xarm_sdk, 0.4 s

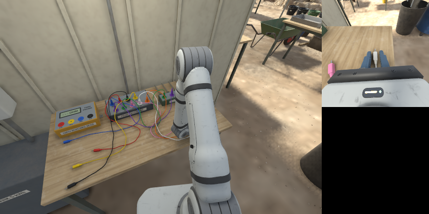R 497 -163 23, 39 -77 -50, -89 -46 0, 24. Base. Camera 4 142 732, 69 -7 -72, -9 -100 0
arm.set_servo_cartesian([496.8, -162.7, 22.8, 180.0, -59.8, -62.8])
arm.set_gripper_position(185)
base.move(0.0, 0.0, 0.0)

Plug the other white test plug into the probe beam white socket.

arm.set_servo_cartesian([498.0, -165.1, 14.7, 179.9, -59.9, -62.7])
